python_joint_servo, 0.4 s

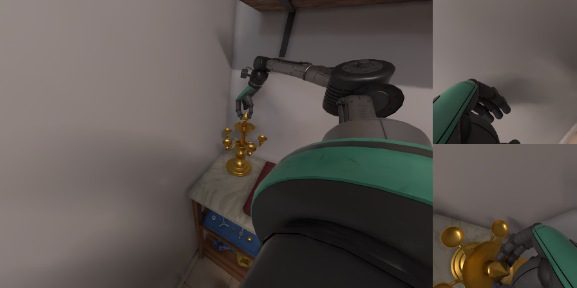R joints -25 108 19 61 117 -76 -17, 413 -616 324, -34 10 -94, 94 -5 -35, 24, tips 14 25 124, 24 64 126, 6 64 125, -10 42 56, -22 42 51. L joints -41 12 0 132 3 -54 6, 269 230 -13, -3 4 -100, -100 5 4, 39, tips 15 -20 124, 21 -74 125, 4 -74 126, -12 -75 122, -28 -76 109. Torso joints 379. Base. Head -46 34. Camera 72 -64 604, 57 -59 -57, -72 -70 1
right.servo_j([-0.436, 1.882, 0.333, 1.071, 2.037, -1.325, -0.303])
right.gripper.move(0.024)
right.move_thumb(0.014, 0.025, 0.124)
right.move_index(0.024, 0.064, 0.126)
right.move_middle(0.006, 0.064, 0.125)
right.move_ring(-0.010, 0.042, 0.056)
right.move_little(-0.022, 0.042, 0.051)
left.servo_j([-0.717, 0.207, 0.003, 2.298, 0.050, -0.947, 0.110])
left.gripper.move(0.039)
left.move_thumb(0.015, -0.020, 0.124)
left.move_index(0.021, -0.074, 0.125)
left.move_middle(0.004, -0.074, 0.126)
left.move_ring(-0.012, -0.075, 0.122)
left.move_little(-0.028, -0.076, 0.109)
torso.move(0.379)
base.move(0.000, 0.000, 0.000)
head.move(-0.799, 0.595)

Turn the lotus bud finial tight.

right.servo_j([-0.065, 1.859, 0.015, 1.314, 1.730, -1.300, 0.723])
right.gripper.move(0.009)
right.move_thumb(0.017, 0.039, 0.120)
right.move_index(0.022, 0.054, 0.123)
right.move_middle(0.006, 0.055, 0.122)
right.move_ring(-0.011, 0.042, 0.056)
right.move_little(-0.021, 0.042, 0.051)
left.servo_j([-0.720, 0.209, 0.005, 2.301, 0.054, -0.945, 0.109])
left.move_thumb(0.015, -0.019, 0.124)
left.move_middle(0.004, -0.074, 0.125)
left.move_little(-0.027, -0.077, 0.109)
